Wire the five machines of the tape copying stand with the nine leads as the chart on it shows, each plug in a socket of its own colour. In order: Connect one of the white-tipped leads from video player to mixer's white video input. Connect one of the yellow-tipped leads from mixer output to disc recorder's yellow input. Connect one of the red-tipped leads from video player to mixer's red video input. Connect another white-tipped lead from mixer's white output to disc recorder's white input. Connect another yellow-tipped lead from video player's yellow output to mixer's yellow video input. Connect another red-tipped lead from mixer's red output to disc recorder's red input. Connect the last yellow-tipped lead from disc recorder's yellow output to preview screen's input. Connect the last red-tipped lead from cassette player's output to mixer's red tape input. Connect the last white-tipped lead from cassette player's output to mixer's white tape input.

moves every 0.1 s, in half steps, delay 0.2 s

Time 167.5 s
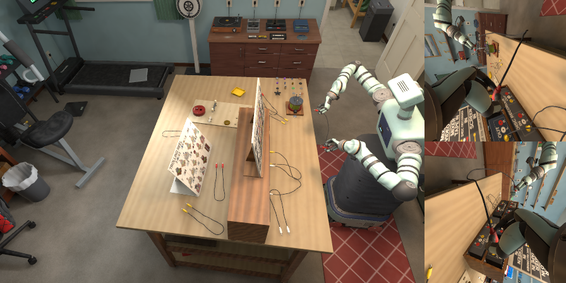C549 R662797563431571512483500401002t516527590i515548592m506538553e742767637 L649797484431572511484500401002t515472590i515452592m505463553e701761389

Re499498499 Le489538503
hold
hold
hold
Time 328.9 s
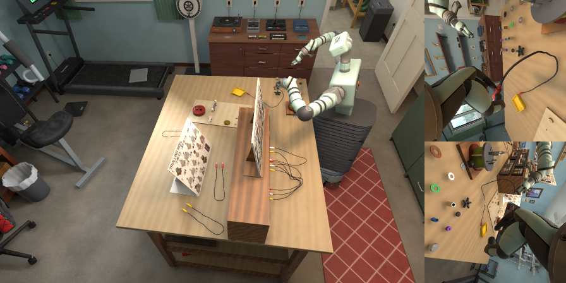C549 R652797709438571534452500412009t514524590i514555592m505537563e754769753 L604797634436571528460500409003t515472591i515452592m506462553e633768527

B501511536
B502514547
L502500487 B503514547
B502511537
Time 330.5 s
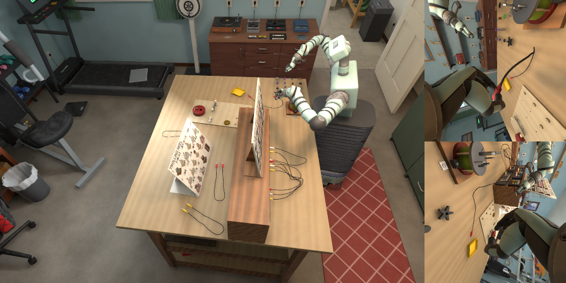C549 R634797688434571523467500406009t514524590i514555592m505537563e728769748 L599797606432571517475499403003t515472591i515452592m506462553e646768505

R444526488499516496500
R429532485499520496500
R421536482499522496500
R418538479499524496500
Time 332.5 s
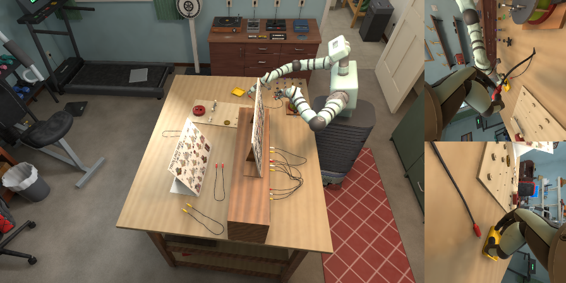C549 R566841676469582548417501444009t514524590i514555592m505537563e666799704 L599798606432572517475499403003t514472591i515452592m506462553e646768505

hold
R510498493
hold
hold
hold
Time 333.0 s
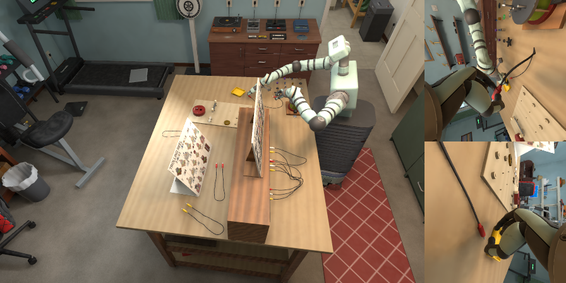C549 R565843676468582548417500444009t514524590i514555592m505537563e667801704 L599798606432572517475499403003t514472591i515452592m506462553e646768505

hold
R511498492
R511498489
R510498487
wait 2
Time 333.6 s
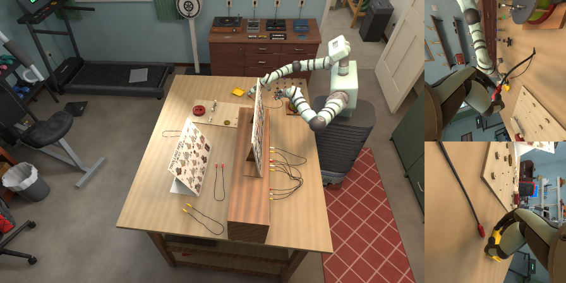C549 R565843676468582548417500444009t514524590i514555592m505537563e667801703 L599798606432572517475499403003t514472591i515452592m506462553e646768505

R510502493
R510510493500496500500
R510518490
R510524490497496500500
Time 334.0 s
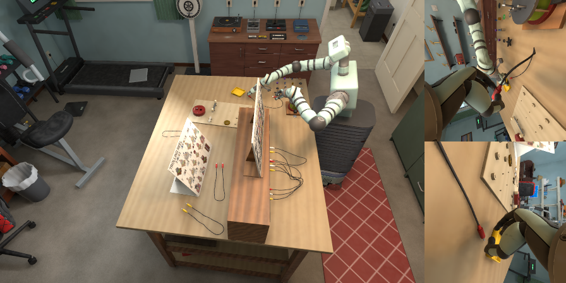C549 R565843676468582548417500444009t514524590i514555592m505537563e667801703 L599798606432572517475499403003t514472591i515452592m506462553e646768505

R510526490497496500500
R513522490
R513514490500496500500 Lt501495498
R513506490
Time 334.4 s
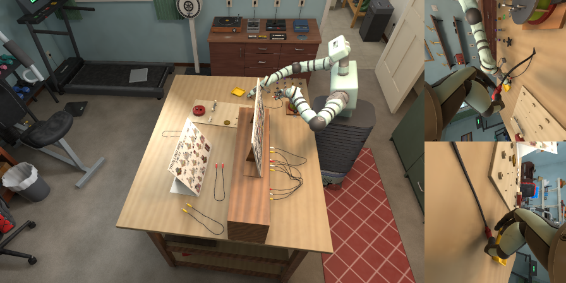C549 R565849676468582547418500443009t514524590i514555592m505537563e667803702 L599798606432572517475499403003t514472591i515452592m506462553e646768505

hold
R513498487
hold
hold
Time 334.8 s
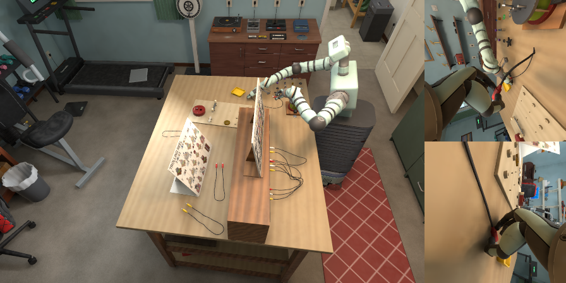C549 R565851676468582547418500443009t514524590i514555592m505537563e667804701 L599798606432572517475499403003t514472591i515452592m506462553e646768505

Rt501504500i501495500
hold
hold
Rt500502500i500495500
Ri500495500
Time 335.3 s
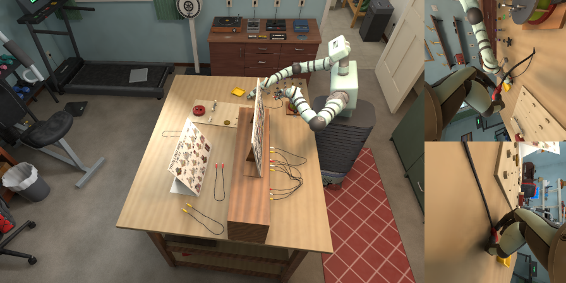C549 R565851676468582547418500443005t515526590i515552592m505537563e667804701 L599798606432572517475499403003t515472591i515452592m506462553e646768505

Rt500497500i499500500
Rt500501498i500497498m500500499
Rt500506496i501494496m501500497
Rt501509496i502492495
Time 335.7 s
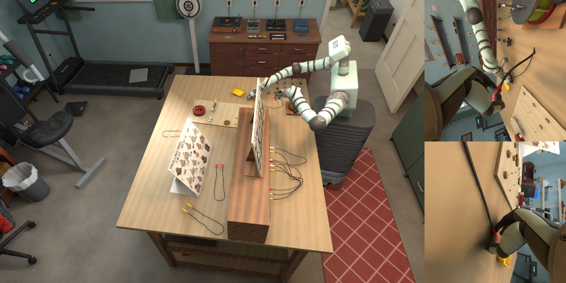C549 R565851676468582547418500443004t515527591i515549592m505537562e667804701 L600798606432572517475499403003t515472591i515452592m506462553e646768505

Rt501506498i501494497m500500497
Rt501504499i501495499m500500497
Rt500503499i500496499
Rm500500497
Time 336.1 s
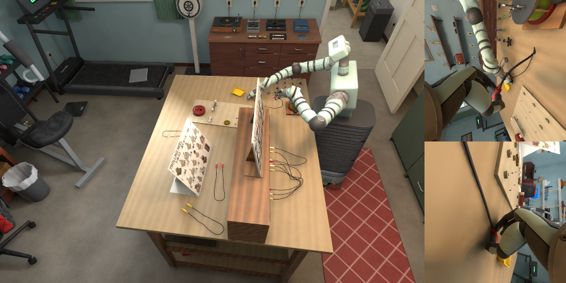C549 R565851676468582547418500443002t515528589i516549591m506537559e667804701 L599798606432572517475499403003t515472591i515452592m506462553e646768505

hold
Rm500500497
R513494487 L506492500
R513490487m500501498 L508482503500502503500
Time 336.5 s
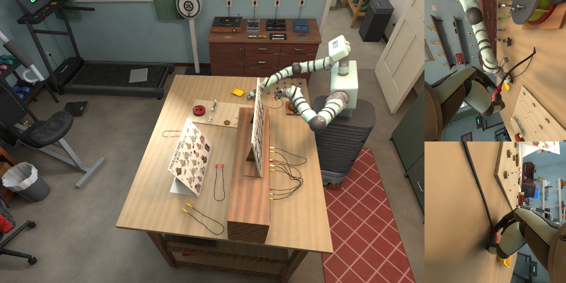C549 R565851676468582547418500443002t515527590i515548591m505537556e667804701 L600798606432572517475499403003t515472591i515452592m506462553e646768505

R513480490 L513464507501502504500
R511468492 L517442509504504507500
R513454490 L523424512504506510500
R513440490 L525412514504506510500
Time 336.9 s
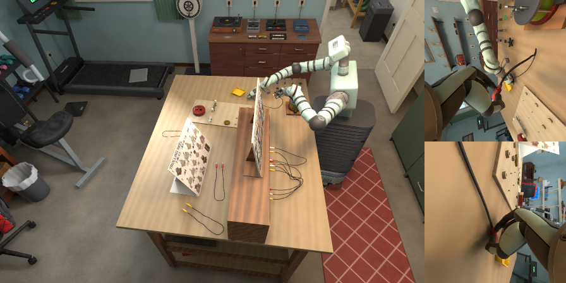C549 R565849676468582547418500443003t515527590i515548591m505537553e667804702 L600794607432571518474499403003t515472591i515452592m506462553e646766505

R513428490501496501500 L522414514504506510500
R513416493503496503500e482458487 L520428512504506510500
R517408495503494503500 L517448509t501495498
R520402497506492503500t501505498i501495497 L511470506503502503500
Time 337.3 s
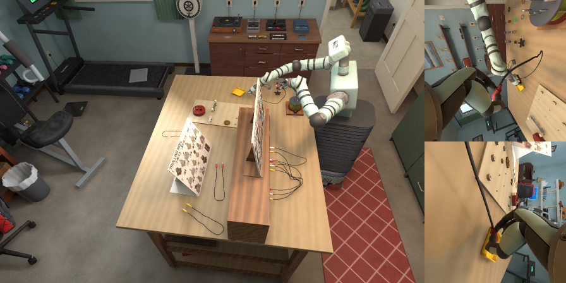C549 R565837676467582547418500442003t515527590i515548591m505538553e667799704 L604776610427565523470499405003t515472591i515452592m506462553e645761507

R521400499507490504500t501507498i501494497 L507486504
R521400499507490507500t501508497i501493496 L506494500
R521402502507490507500i502492496
R521402502508490506500t501509496i502491495
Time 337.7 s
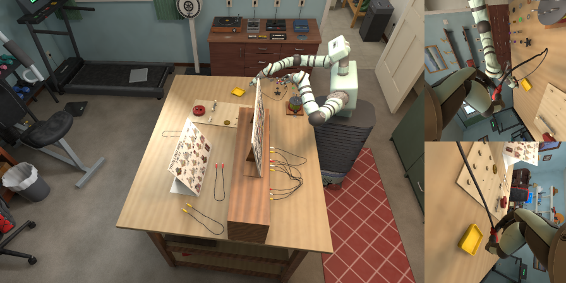C549 R567816676461578549422500438003t515527590i515548591m505538553e667788709 L606769611426562525468500405003t515472591i515452592m506462553e644760508

R521400502508490506500t501508497i502492496m500500499
R524402502506490506500t500507497i500493496e494456489
R534412503506490506500t500504499i499496498e500462497
R547428508506488506500
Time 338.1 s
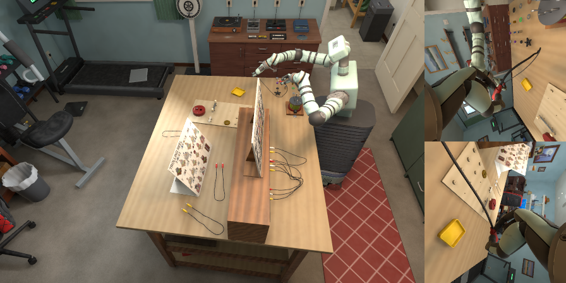C549 R570793676453573550427500432002t515528590i517548591m505538553e668778713 L606768611426562525468500405003t515472591i515452592m506462553e645760508

R565448512504484504500t501505498i501495498
R582464515503482503500t501506497i501494497
R593478518501480504500t501507497i502493496
R599484518501480504500t501508497i502492496
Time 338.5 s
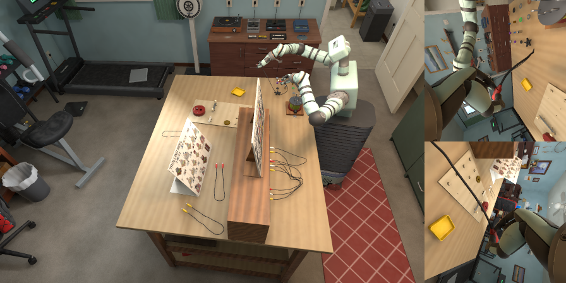C549 R579777678445568548434500425002t515528590i515548592m505538552e673770720 L606769611426562525468500405003t515472591i515452592m506462553e645760508

R602488518501480501500t501509496i502491495
R603488517501480501500t501510495
R603488517501480501500i500491494
R602488518500478500500
